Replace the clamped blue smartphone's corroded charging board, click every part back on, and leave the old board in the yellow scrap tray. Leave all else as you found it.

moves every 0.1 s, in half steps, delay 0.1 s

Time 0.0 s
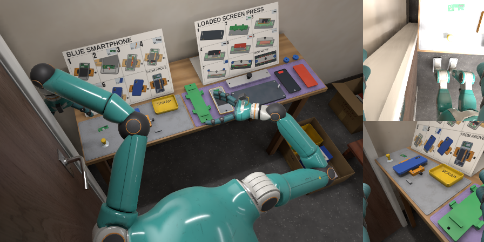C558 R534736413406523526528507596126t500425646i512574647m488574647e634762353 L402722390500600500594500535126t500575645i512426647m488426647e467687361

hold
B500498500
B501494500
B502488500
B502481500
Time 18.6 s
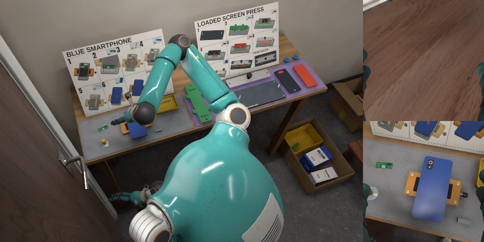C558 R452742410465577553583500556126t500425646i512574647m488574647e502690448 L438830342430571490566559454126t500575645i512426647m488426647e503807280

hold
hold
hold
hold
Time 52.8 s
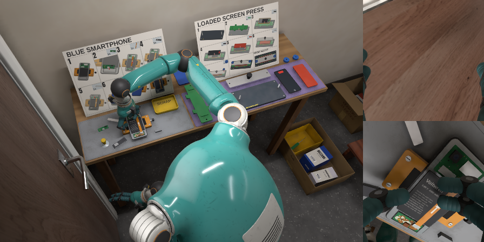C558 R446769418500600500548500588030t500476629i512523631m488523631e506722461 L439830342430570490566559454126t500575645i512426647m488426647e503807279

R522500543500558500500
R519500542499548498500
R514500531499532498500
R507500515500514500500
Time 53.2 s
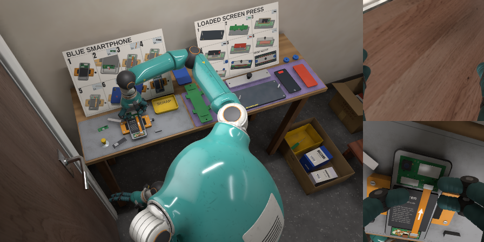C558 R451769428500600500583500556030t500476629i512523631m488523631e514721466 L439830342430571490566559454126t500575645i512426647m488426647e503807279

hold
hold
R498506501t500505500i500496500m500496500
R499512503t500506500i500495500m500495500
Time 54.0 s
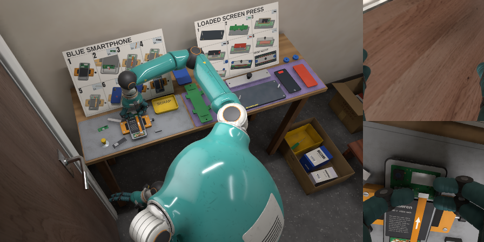C558 R451772430500600500584500554020t500481629i512518630m488518630e516723466 L439830342430571490566559454126t500575645i512426647m488426647e503807280

R500504500t500502499i500497499m500496499
Rt500500501i500500501m500500501
Rt500503500i500498500m500498500
Rt500506498i500496499m500496499
Rt500509496i500493497m500493497
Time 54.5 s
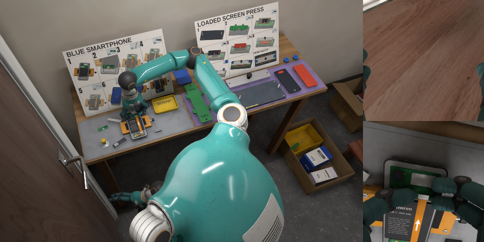C558 R451773430500600500584500554016t500483629i512516630m488516630e516723466 L439830342430571490566559454126t500575645i512426647m488426647e503807280

Rt500510495i500491496m500491496
Rt500509496i500492497m500492497
Rt500496504i500502503m500502502
Rt500496504i500502503m500500501
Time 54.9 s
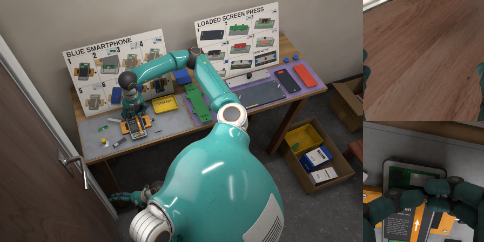C558 R451773430500600500584500554000t500493624i512508626m488510628e516723466 L439830342430570490566559454126t500575645i512426647m488426647e503807280

Rt500500501i500499501m500496499
Rt500508496i500493497m500491496
R500498500t500505498i500495498m500494498
R499494498t500496504i500503503m500500502
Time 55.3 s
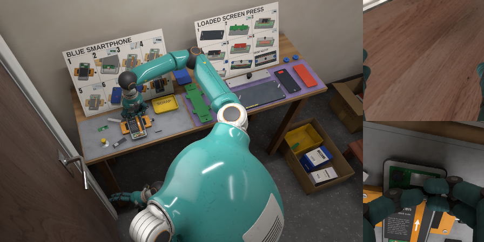C558 R451773430500600500584500554000t500493626i512507628m488510629e516723466 L439830342430570490566559454126t500575645i512426647m488426647e503807280

R497492499
R497492499m500501501
Ri500502501
R500496500
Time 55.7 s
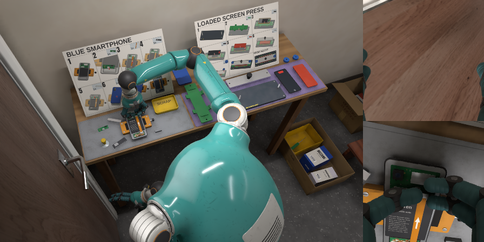C558 R451772430500600500584500554003t500490629i512509631m488511632e516723466 L439830342430571490566559454126t500575645i512426647m488426647e503807279

Rm500500499
hold
R500494500
R500490500
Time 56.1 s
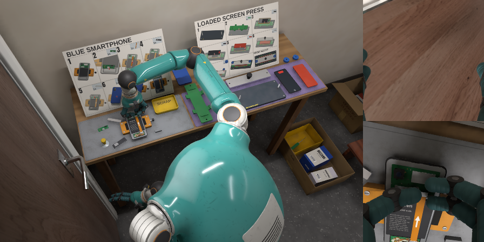C558 R451771430500600500584500554004t500489630i512510631m488510631e516722466 L439830342430571490566559454126t500575645i512426647m488426647e503807280

R500488500
R500490500
hold
hold
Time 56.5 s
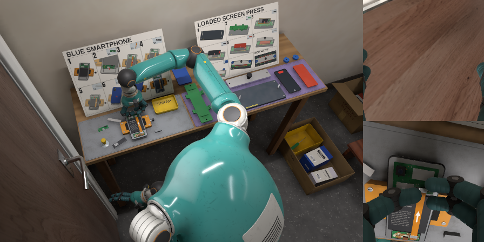C558 R451769430500600500584500554004t500489630i512510631m488510631e516721466 L439830342430570490566559454126t500575645i512426647m488426647e503807280

R500500500
hold
Rt500496500i500504500m500504500
Rt500493500i500507500m500506500
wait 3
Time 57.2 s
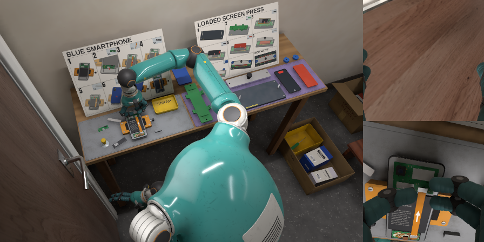C558 R451769430500600500584500554014t500484630i512515631m488515630e516721466 L439830342430571490566559454126t500575645i512426647m488426647e503807280

Rm500501500
hold
hold
R499500498502502499500
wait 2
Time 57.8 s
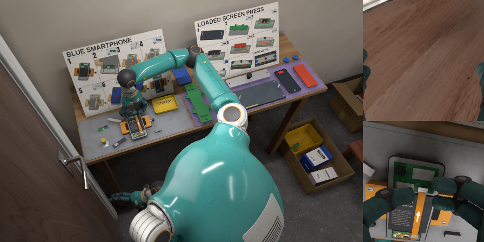C558 R451769429500600501585500553018t500482630i512517631m488517631e515721466 L439830342430570490566559454126t500575645i512426647m488426647e503807280

hold
R498510501
R498518501
R501518502
R501514502
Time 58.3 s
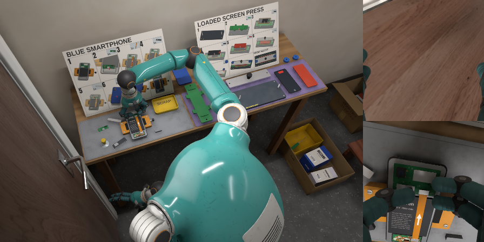C558 R451771429500600501585500553018t500482630i512517631m488517631e515722466 L439830342430571490566559454126t500575645i512426647m488426647e503807280

R500512500
R500508500
hold
hold
Rt500505500i500495500m500495500
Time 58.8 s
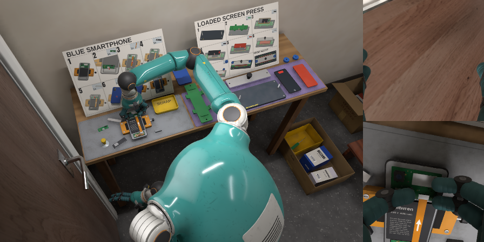C558 R451772430500600501585500553017t500483629i512516630m488517631e515723466 L439830342430570490566559454126t500575645i512426647m488426647e503807280

hold
Rm500495500
Rt500503501i500497501m500496500
Rt500500499i500499500m500498499
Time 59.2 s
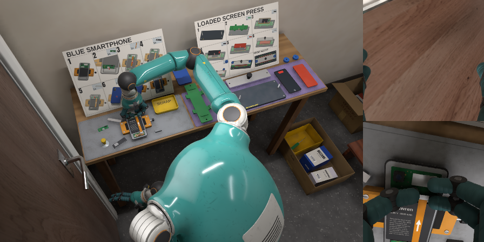C558 R451773430500600501585500553008t500487629i512512630m488512631e515723466 L439830342430570490566559454126t500575645i512426647m488426647e503807279

Rt500504497i500496498m500494497
Rt500508494i500493496m500491494
Rt500509494m500490494
Rt500510494i500493497m500489494
Rt500510495i500496499
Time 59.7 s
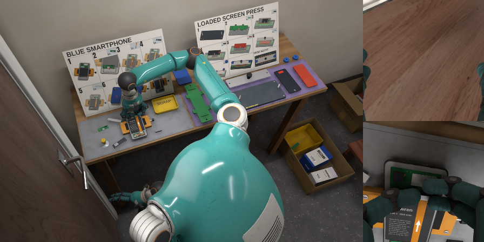C558 R451773430500600501585500553004t500488627i512506627m488512630e515723466 L439830342430570490566559454126t500575645i512426647m488426647e503807280

Rt500509496i500498500m500489495
Rt500508496i500500501
Rt500505497i500502502m500491496
Rt500503499i500504503m500493498
R502500499t500501500i500505503m500494498
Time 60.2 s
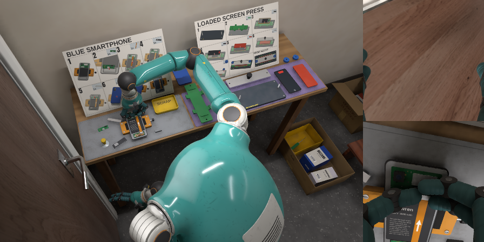C558 R451773430500600501585500553001t500489628i512503627m488512631e515723466 L439830342430570490566559454126t500575645i512426647m488426647e503807280

R502498499m500495498
R500496500t500501500i500503501
R500494500t500501500i500502501m500496498
R500494500t500500499i500502501m500497499
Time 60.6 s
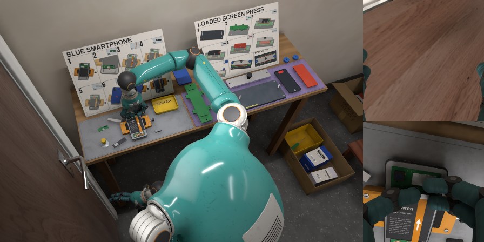C558 R451772430500600501585499553005t500488630i512508629m488511631e515723466 L439830342430571490566559454126t500575645i512426647m488426647e503807280

R500492500m500498499
R500490500
R499488498t500502499m500498499
R500494500m500497499
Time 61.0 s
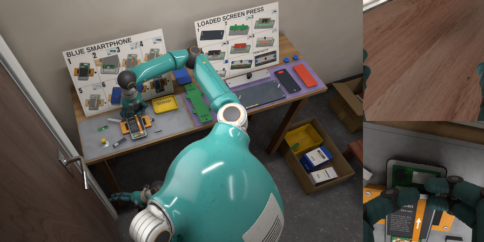C558 R451771430500600501585500553006t500487629i512509630m488510631e515722466 L439830342430570490566559454126t500575645i512426647m488426647e503807280

R500496500t500503499i500498499m500496498
R500494500
R500494500
R500494500i500500501m500497498
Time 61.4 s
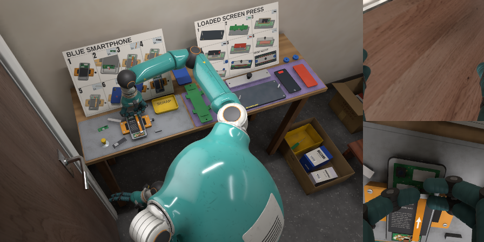C558 R451769430500600501585500553005t500488630i512508630m488511631e515722466 L439830342430570490566559454126t500575645i512426647m488426647e503807280

R500496500t500502499
hold
Ri500501500m500497499
hold
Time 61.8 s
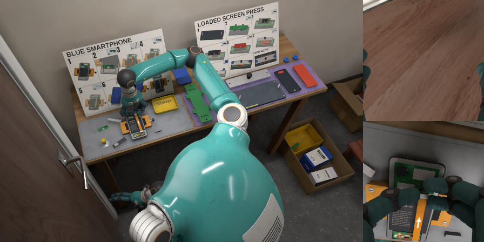C558 R451769430500600501585500553005t500488630i512508631m488511631e515721466 L439830342430571490566559454126t500575645i512426647m488426647e503807280

Rt500501500
R499500503
R494500508
R491500513m500498499
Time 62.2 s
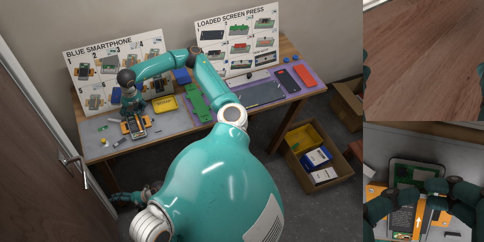C558 R451769430500600501585500553005t500487630i512509630m488510632e515721466 L439830342430570490566559454126t500575645i512426647m488426647e503807280

R492502515
R494504514
R495508510
R497510505
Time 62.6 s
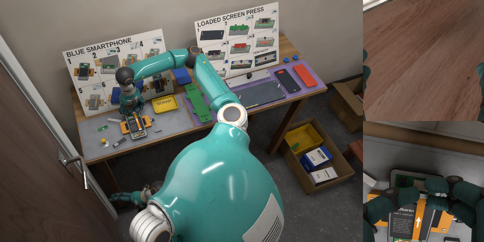C558 R449769433500600500585500553005t500487630i512509630m488510632e515722466 L439830342430570490566559454126t500575645i512426647m488426647e503807280

R498510501
R500508500
R500508500
hold
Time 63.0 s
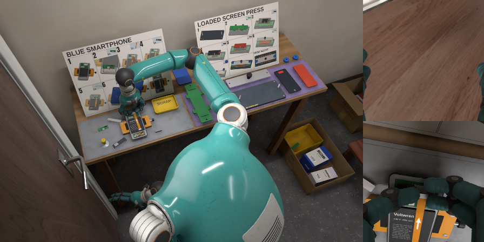C558 R449771433500600501585500553005t500487630i512509630m488510632e515723466 L439830342430571490566559454126t500575645i512426647m488426647e503807280

hold
hold
Rt500501499m500499499
Rt500500499m500499500
Rt500498500i500502500m500502500
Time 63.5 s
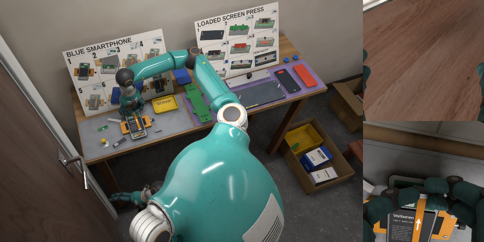C558 R449772433500600501585500553005t500487630i512509630m488510632e515723466 L439830342430571490566559454126t500575645i512426647m488426647e503807280

Rt500497500i500503500m500503500
Rt500495500i500506500m500506500
Ri500506500m500506500
Rm500504499
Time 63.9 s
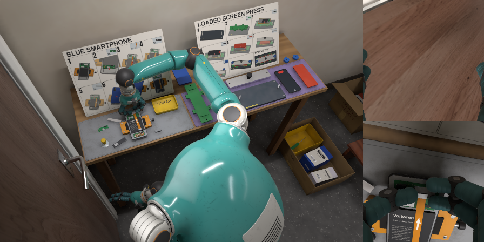C558 R449772433500600501585500553011t500484630i512512630m488513632e515723466 L439830342430571490566559454126t500575645i512426647m488426647e503807280

hold
hold
Ri500501500
R500498500
R500494500
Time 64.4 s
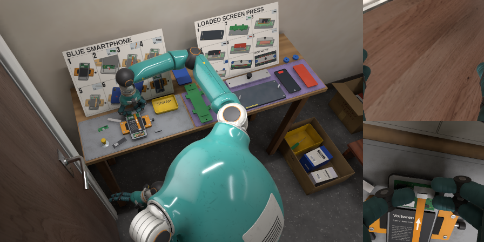C558 R449772433500600501585500553018t500482630i512516630m488517631e515723466 L439830342430571490566559454126t500575645i512426647m488426647e503807280

R502490493
R505486482500504500500
R511488461500512500500
R515492439500522500500
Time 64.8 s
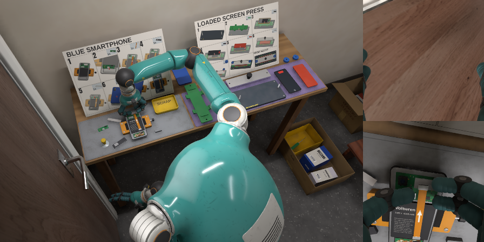C558 R450769431500600501586500551018t500482630i512517630m488517631e515722466 L439830342430570490566559454126t500575645i512426647m488426647e503807280

R518498430500530500500
R518500430500534500500
R518500430498536501500e477488486
R518500430498534501500e474486483
